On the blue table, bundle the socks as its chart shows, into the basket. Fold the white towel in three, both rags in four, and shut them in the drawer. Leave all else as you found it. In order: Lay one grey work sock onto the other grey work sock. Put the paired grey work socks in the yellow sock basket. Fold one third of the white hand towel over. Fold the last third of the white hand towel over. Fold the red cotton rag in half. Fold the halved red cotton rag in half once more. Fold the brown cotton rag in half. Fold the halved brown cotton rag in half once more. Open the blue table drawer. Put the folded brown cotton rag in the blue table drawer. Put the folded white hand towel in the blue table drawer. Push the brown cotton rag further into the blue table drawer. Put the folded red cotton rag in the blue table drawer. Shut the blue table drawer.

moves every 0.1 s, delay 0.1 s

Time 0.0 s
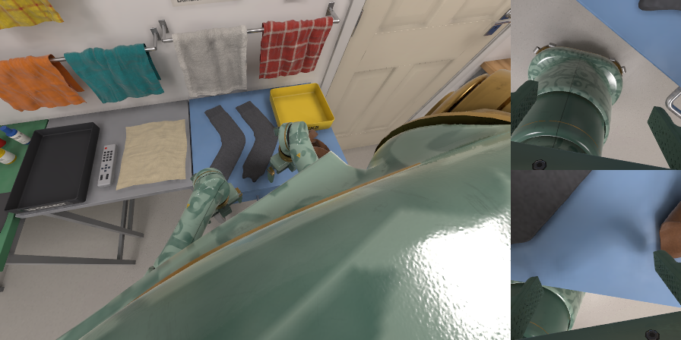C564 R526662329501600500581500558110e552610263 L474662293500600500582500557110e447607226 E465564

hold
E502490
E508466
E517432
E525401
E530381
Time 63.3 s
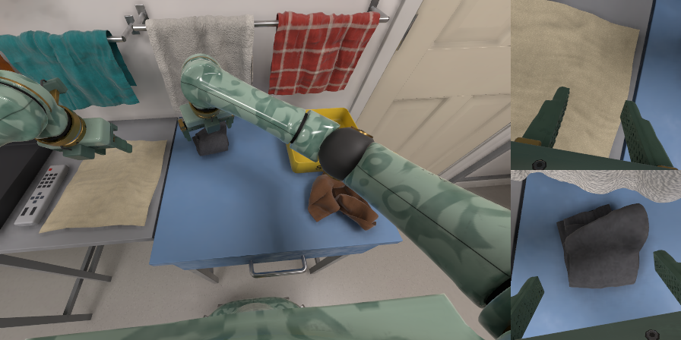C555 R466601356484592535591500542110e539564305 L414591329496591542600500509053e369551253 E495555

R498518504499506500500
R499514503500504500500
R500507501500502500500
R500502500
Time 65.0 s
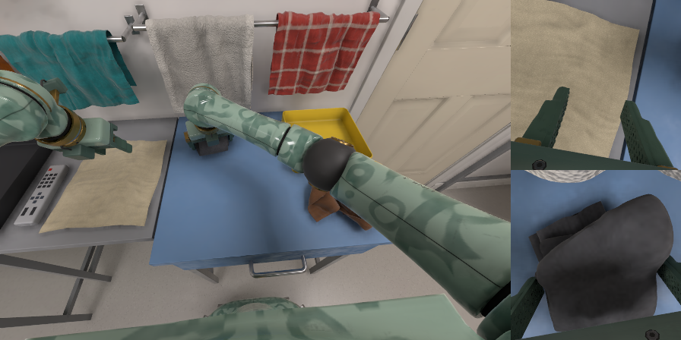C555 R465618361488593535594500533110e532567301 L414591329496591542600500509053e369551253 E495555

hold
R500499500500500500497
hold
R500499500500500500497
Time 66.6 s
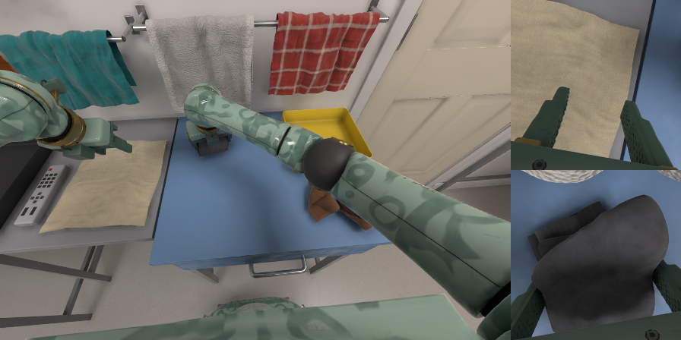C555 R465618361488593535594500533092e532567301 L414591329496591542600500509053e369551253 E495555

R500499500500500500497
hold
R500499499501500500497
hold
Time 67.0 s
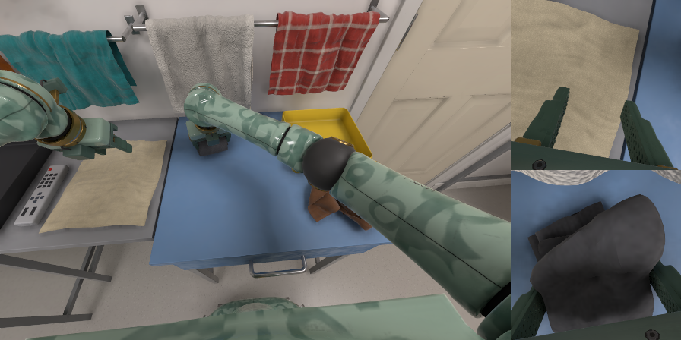C555 R465618361488593535594500533086e532566301 L414591329496591542600500509053e369551253 E495555

R501500499500500500497
R500500500
R500500500500500500497
hold
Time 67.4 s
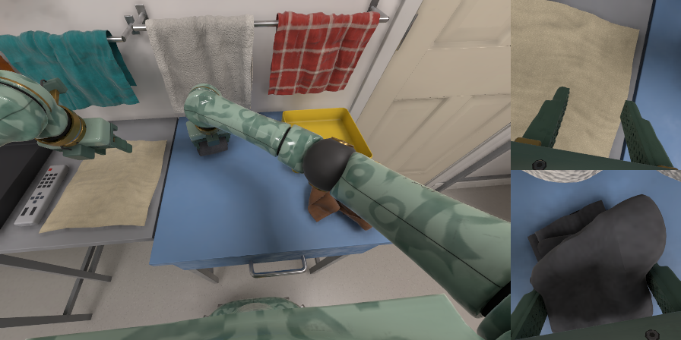C555 R465618361488593535594500533080e532567301 L414591329496591542600500509053e368551253 E495555

R500499499500500500497
hold
hold
hold
R501499500500500500497
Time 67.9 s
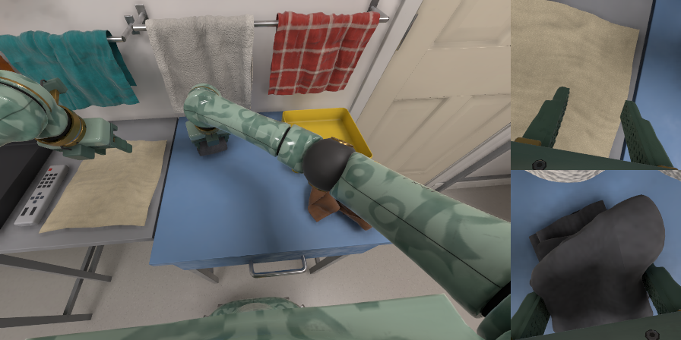C555 R465618361488593535594500533078e532567301 L414591329496591542600500509053e369551253 E495555

hold
R500499500500500500497
hold
R500500499500500500497
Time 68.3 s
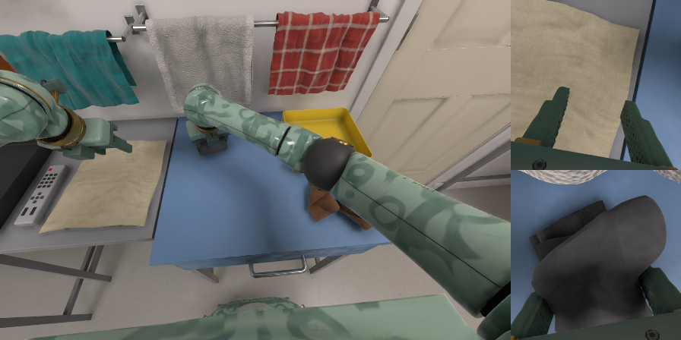C555 R465618361488593535594500533072e532567301 L414591329496591542600500509053e368551253 E495555

hold
R501500500500500500497
hold
R500499500500500500497
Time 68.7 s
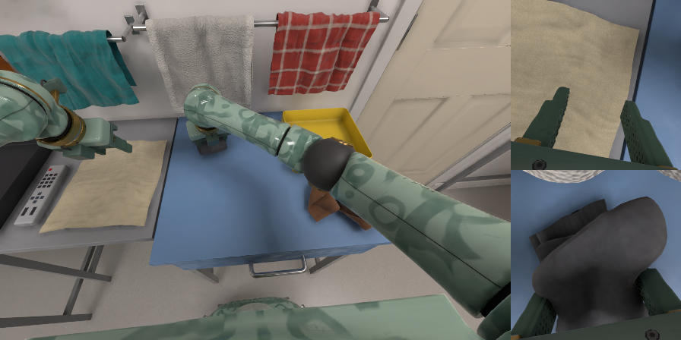C555 R465618361488593535594500533066e532567301 L414591329496591542600500509053e369551253 E495555

hold
hold
hold
R500500499500500500497
hold
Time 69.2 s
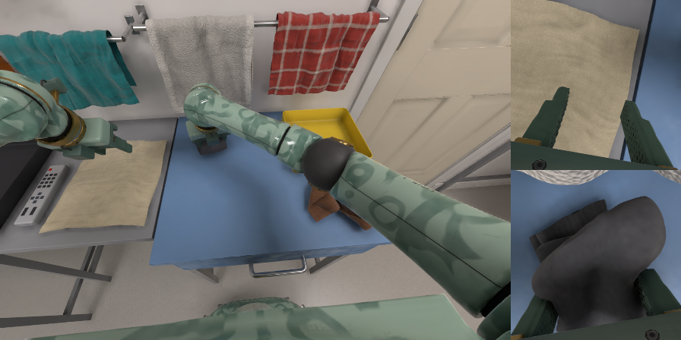C555 R465618361488593535594500533063e532567301 L414591329496591542600500509053e369551253 E495555

R500499499500500500497
hold
R501499500500500500497
R501500500
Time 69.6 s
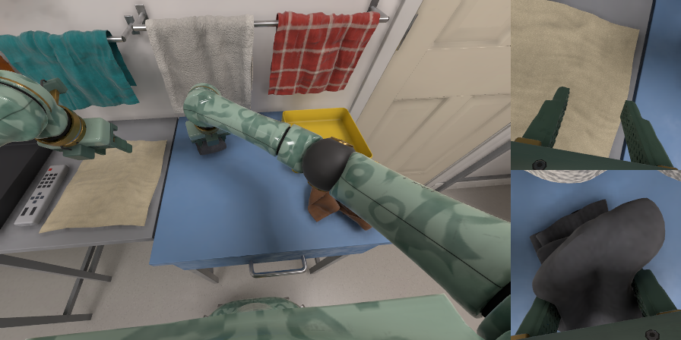C555 R465618361488593535594500533058e532567301 L414591329496591542600500509053e369551253 E495555

R500500500500500500497
hold
R500499499501500500497
hold
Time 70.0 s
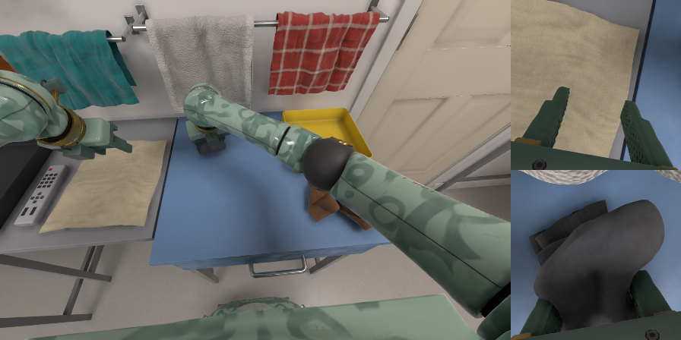C555 R465618361488593535594500533053e532566301 L414591329496591542600500509053e369551253 E495555

hold
hold
R500500500500500501497
hold
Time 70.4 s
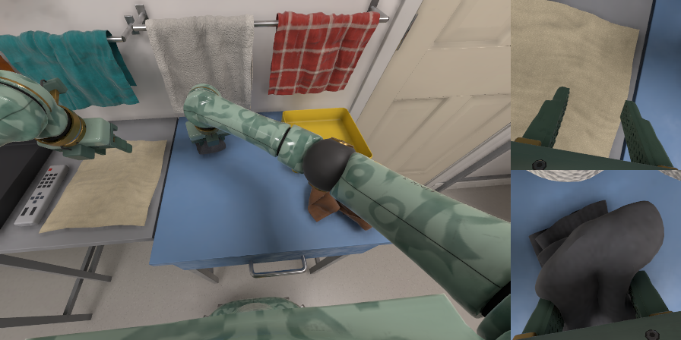C555 R465618361488593536594499533050e532567301 L414591329496591542600500509053e369551253 E495555

R500499500500500500497
hold
R500499499500500500497
hold
